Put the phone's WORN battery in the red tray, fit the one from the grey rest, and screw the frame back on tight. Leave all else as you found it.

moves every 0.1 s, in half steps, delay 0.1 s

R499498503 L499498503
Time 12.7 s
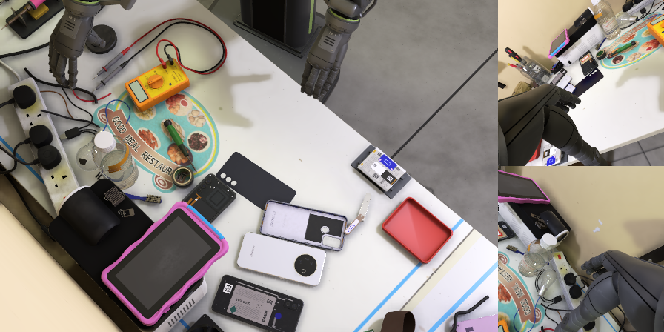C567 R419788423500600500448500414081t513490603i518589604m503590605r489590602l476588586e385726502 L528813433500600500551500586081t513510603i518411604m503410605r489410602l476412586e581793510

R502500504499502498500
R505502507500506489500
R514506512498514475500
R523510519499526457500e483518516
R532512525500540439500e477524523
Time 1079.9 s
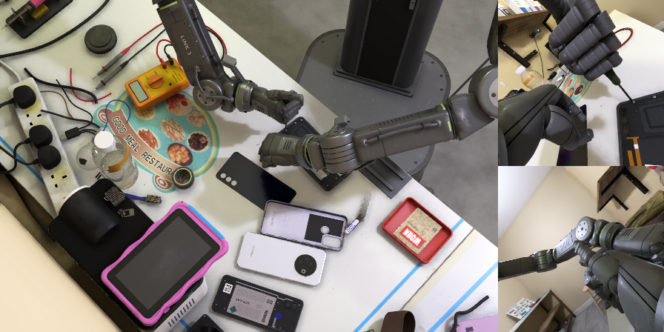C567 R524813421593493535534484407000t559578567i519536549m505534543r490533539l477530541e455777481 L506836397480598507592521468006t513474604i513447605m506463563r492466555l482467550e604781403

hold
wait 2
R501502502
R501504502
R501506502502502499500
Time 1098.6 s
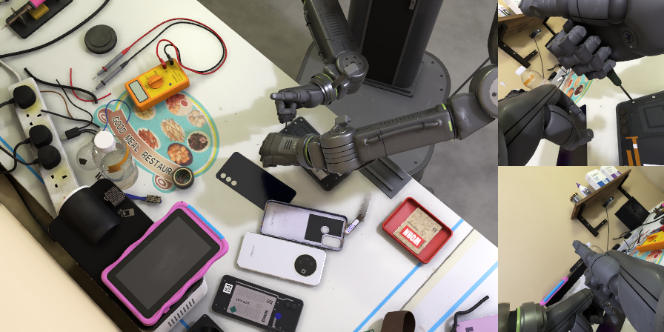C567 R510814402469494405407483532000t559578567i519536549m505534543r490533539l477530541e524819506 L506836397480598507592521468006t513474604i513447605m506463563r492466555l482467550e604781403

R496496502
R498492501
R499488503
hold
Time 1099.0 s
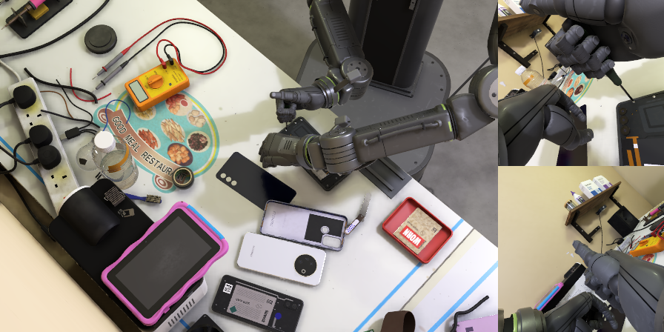C567 R509813401464493407408484536000t559578567i519536549m505534543r490533539l477530541e526818504 L506836397480598507592521468006t513474604i513447605m506463563r492466555l482467550e604781403

R501494502
hold
hold
R513498501500458500500
R529496501500416500500e374492568
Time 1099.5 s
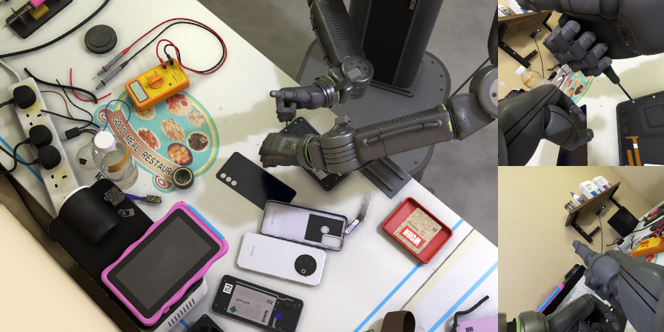C567 R509812401465493407408484536000t559578567i519536549m505534543r490533539l477530541e524819506 L506836397480598507592521468006t513474604i513447605m506463563r492466555l482467550e604781403

R541496509500384500500e317474581
R544496516500372500500e292450561
R543498525500370500500e284424534
R541498531500368500500e284400493
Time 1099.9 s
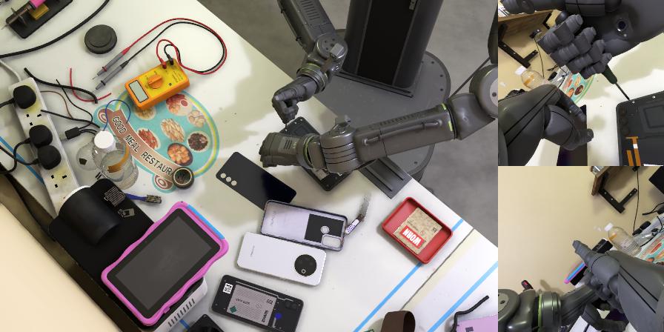C567 R517811402529492405405484473000t559578567i519536549m505534543r490533539l477530541e493812517 L506836397480598507592521468006t513474604i513447605m506463563r492466555l482467550e604781403

R534500535501368502500e289372447
R523504540503368503500e309352402
R508508544503370503500e348348375
R499508548504370505500
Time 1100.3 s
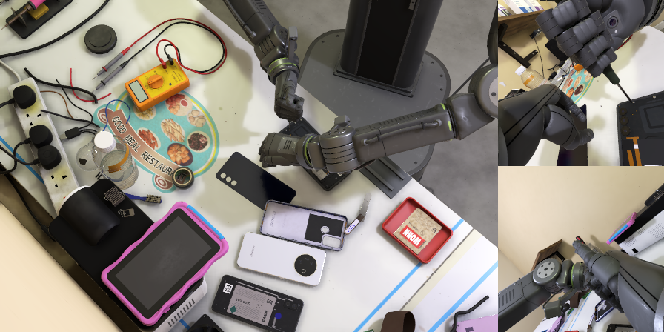C567 R526811409587490451450482415000t559578567i519536549m505534543r490533539l477530541e460791504 L506836397480598507592521468006t513474604i513447605m506463563r492466555l482467550e604781403

R490508550504368505500
R488510548505372507500
R487510536505408507500
R491508521503448507500
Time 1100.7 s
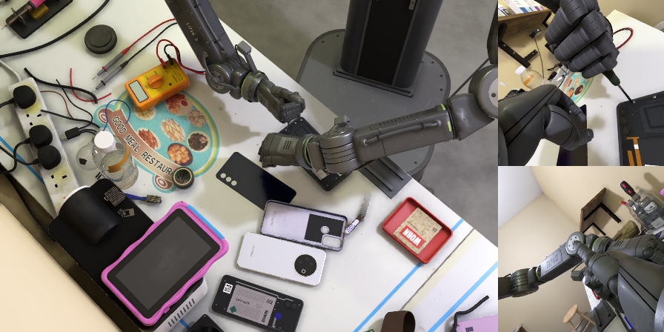C567 R525812419597491521520482404000t559578567i519536549m505534543r490533539l477530541e454777483 L506836397480598507592521468006t513474604i513447605m506463563r492466555l482467550e604781403

R498504510
R502502504
R503502501
R503504501
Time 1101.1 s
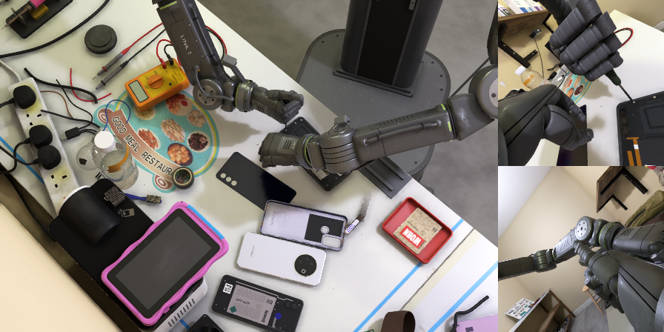C567 R524813421593493535534484407000t559578567i519536549m505534543r490533539l477530541e455776480 L506836397480598507592521468006t513474604i513447605m506463563r492466555l482467550e604781403

R503502501500500500500
R503502501
hold
hold
hold
